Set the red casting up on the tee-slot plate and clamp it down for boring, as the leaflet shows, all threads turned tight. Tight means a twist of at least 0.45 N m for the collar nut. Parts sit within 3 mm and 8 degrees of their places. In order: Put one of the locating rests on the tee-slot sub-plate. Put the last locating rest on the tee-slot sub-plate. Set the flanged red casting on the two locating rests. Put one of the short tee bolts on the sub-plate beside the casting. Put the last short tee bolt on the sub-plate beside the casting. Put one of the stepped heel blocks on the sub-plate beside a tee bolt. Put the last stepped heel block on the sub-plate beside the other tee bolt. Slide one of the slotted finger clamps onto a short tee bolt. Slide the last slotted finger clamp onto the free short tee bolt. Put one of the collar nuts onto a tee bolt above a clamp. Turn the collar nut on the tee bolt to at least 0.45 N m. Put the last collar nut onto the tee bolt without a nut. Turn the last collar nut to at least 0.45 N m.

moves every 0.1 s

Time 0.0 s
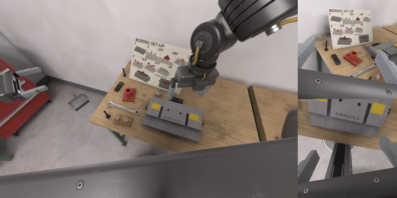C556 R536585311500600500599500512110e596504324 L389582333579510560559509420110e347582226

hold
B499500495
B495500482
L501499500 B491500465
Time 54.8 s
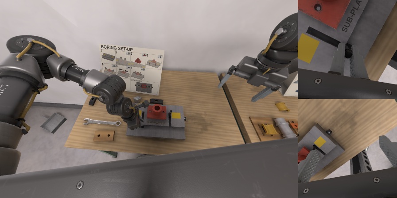C556 R585584315500600500584500445110e637500283 L492640306534594507519501402011e416551323

L501500523
L502500527e496495500
L502500528
L502500526
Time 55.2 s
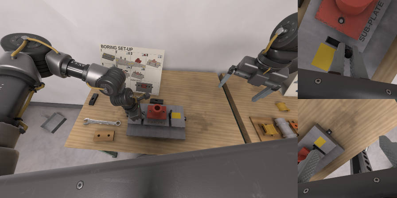C556 R586584315500600500584500445110e637500283 L493640317533594507519500402011e415549322

L501500523
L501500518
L500500512
L500500506
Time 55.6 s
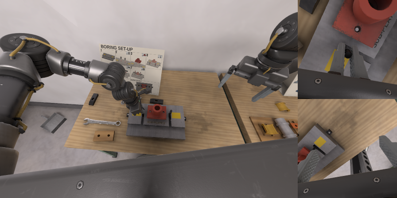C556 R585584315500600500584500445110e637499283 L494640324534594507519500402011e414549322

hold
hold
hold
L500500500500500500512
hold
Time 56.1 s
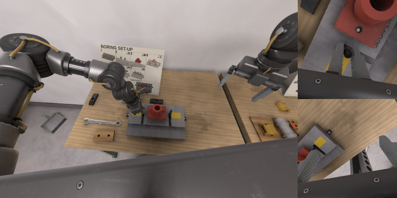C556 R585584315500600500584500445110e637500283 L494640324534594507519500402022e414549322

hold
hold
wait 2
L500485500
L500469500
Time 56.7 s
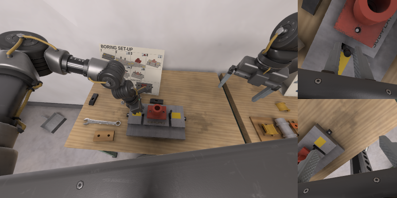C556 R586584315500600500584500445110e637500283 L494636324534594507519501402023e414548322

L500458500
L500457499
L500463499
L500472499
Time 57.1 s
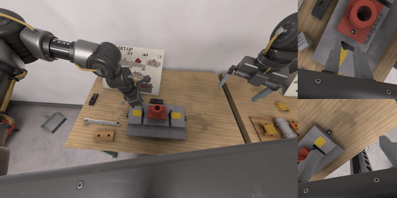C556 R585584315500600500584500445110e637500283 L494620324534594507519501402023e412535321

L499485500
hold
hold
hold
hold
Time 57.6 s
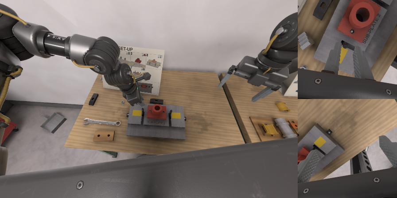C556 R586584315500600500584500445110e637499283 L494617324534594507519501402023e412532320

B504500496
B516500486
B531499469
R500502505 L500502505 B544498450
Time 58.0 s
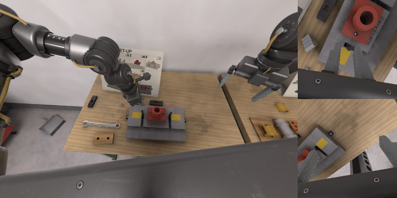C555 R586583315500600501584501445110e638500286 L494617325534594508519501402023e412532323

B552496441
B555496440
B551496445
R501499497 L501499497 B541497456
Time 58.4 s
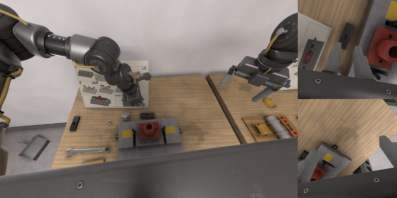C556 R586584314500600500584500445110e637500281 L494618323534594507519500402023e412532318

B529497468
hold
R498498497 L498498497
Le501496500
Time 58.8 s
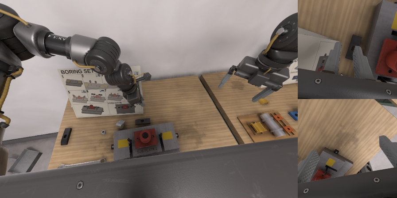C556 R586584314500600500584500445110e637500282 L494618324534594507519500402023e412532319

hold
hold
L500502502
hold
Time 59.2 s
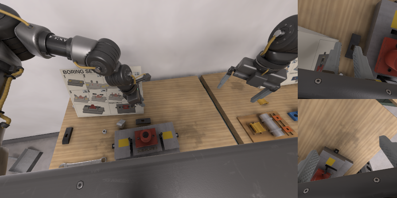C556 R586585315500600500584500445110e637500283 L494619324534594507519500402023e413532320

hold
hold
hold
hold
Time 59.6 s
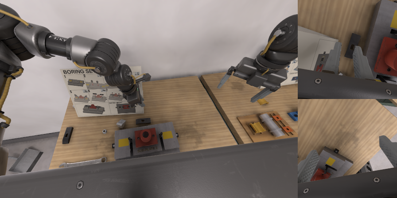C556 R586585315500600500584500445110e637500284 L494618324534594507519501402023e412532321

L488501501498494500525 B500500500
L475502500495487500500
L466502499494483499500
L463502498494481499500
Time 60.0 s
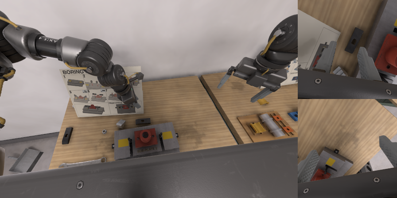C556 R585585315500600500584500445110e637500283 L485619324533594507533495406047e404533318

L462502498495480499500
L463502499495480499500
L464502499495481499500
L463503499495481499500e468500481
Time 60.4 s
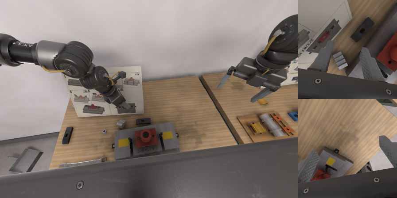C556 R586585315500600500584500445110e637500284 L470620323532594509558488419048e390535311

L462503499496480499500
L462502499497480499500
L462502498496480499500
L462502498496480499500
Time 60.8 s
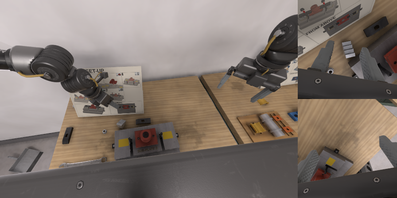C556 R586585315500600500584500445110e637500284 L454621323531594513578483440048e376536302

L463502498497480499500
L463503499497480499500
L463503499497480499500
L463502498497481499500e476500472
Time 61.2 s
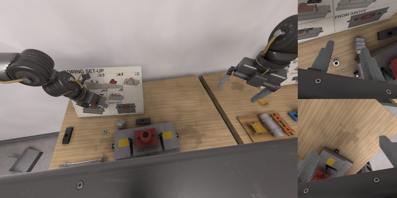C556 R586585315500600500584500445110e637500284 L439622322528594517592479466048e364538291

L462502497496481499500
L462502498496480499500
L463502498496480499500
L462502499496480500500
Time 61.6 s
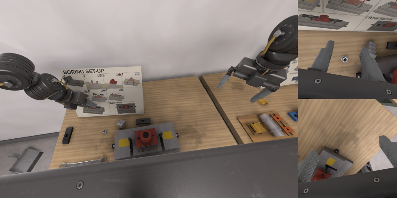C556 R586585315500600500584500445110e637500284 L423623321525595520597476494048e356539279

L462502499495480500500
L463502500495481499500
L463502501495481499500
L463502501495481499500e491501480
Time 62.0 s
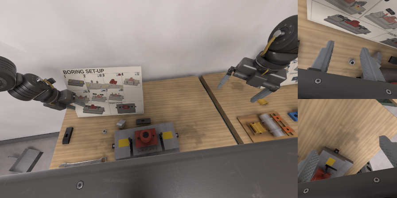C556 R586585315500600500584500445110e637500284 L408624321520596519594475522048e350541268

L463502501494480499500e493499483
L464502502494480498500e495500486
L465503503494481498500
L464504504494481498500
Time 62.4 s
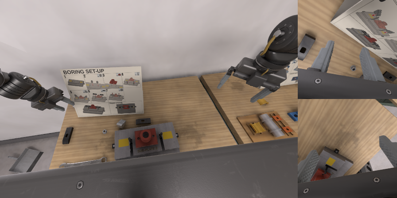C556 R585585315500600500584500445110e637500284 L393625322518597517583476550048e347541262

L464505505494481498500
L465505508494481498500
L468506511493481498500
L470508514493481498500
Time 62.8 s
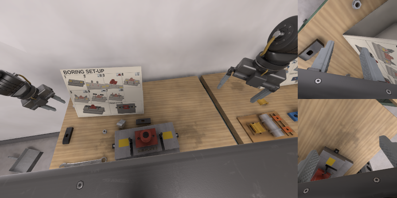C556 R586585315500600500584500445110e637500284 L379627325518598512566479572048e347543261

L473509518494481498500
L476511522494481499500
L481512526494481499500
L486513529494481498500
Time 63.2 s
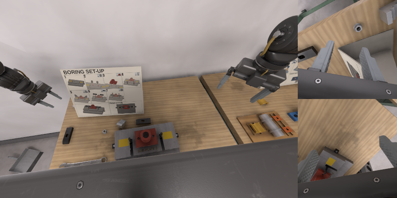C556 R586585315500600500584500445110e637500284 L369632333518598508543485589048e351544270

L491513531494481498500e519505536
L495513532494481499500e523504539
L499513533495481500500e525508538
L503513533495480500500
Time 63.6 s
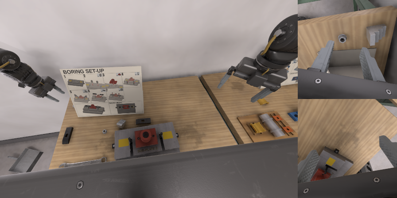C556 R586585315500600500584500445110e637500283 L366637347519598505517492598048e360546286

L505513532495480500500
L506512532496481500500
L506511527497484501500
L506508521498488501500
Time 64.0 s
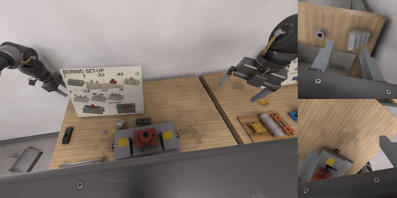C556 R586584315500600500584500445110e637500283 L368642359518598503490499599048e373552301

L503503511499493501500
L501501504
hold
hold
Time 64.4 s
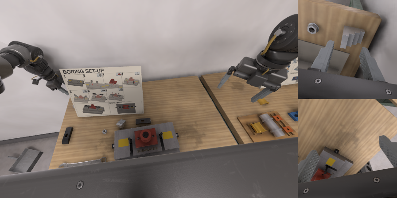C556 R586584315500600500584500445110e637500284 L369643362517599503484500599048e377554304

hold
L502511500500499500500
L503522500500497500500
L503526499
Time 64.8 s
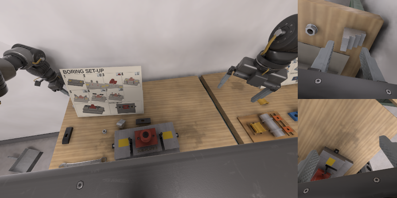C556 R585585315500600500584500445110e637500284 L370647362517599503482500598048e378557304

L501521500
L501513500
hold
L500500500500500500500
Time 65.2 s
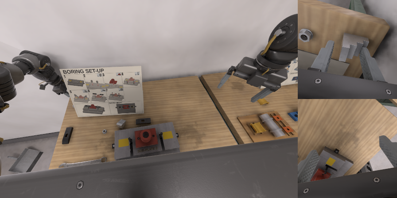C556 R586584315500600500584500445110e637500283 L370653362517598503481500598048e380561305

L500499500500500500460
L500499500500500500460
L500500500500500500460
hold
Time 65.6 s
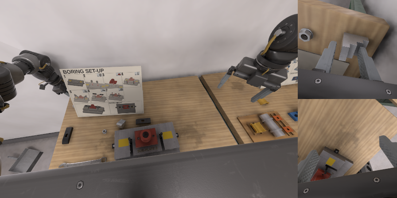C556 R586584315500600500584500445110e637500283 L370653362517598503481500598032e380561305

L500500500500500500468
hold
hold
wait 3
L498489492500503500500
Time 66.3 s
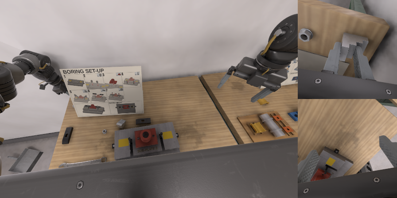C556 R586584315500600500584500445110e637500283 L370653362517598503481500598024e380561305

L495478482500507501500
L491469468501512501500
L490466456502516502500
L492466450503518502500
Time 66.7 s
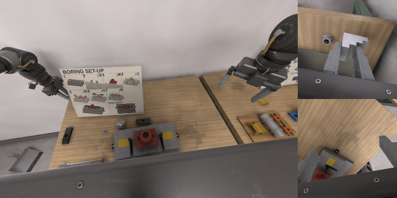C556 R586585315500600500584500445110e637500283 L367643351515599502496499600024e365552292

L496467449503519503500e461474447
L504469450502519503500e470477452
L513470452502519504500
L524472457502519503500
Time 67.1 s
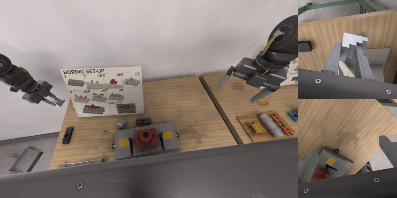C556 R586585315500600500584500445110e638500284 L368631330510599503523495597024e352543272

L534475462501519503500e492485478
L545478472499519502500e500483496
L552482480499519501500e507478509
L556485486498519500500e513476520
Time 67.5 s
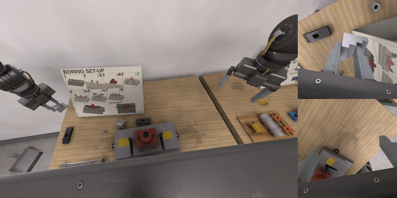C556 R586584315500600500584500445110e638500284 L385622318507600502549495587024e351536268

L557487489497519499500e519479529
L559488490496520498500
L559489491495519498500
L559490491495519498500
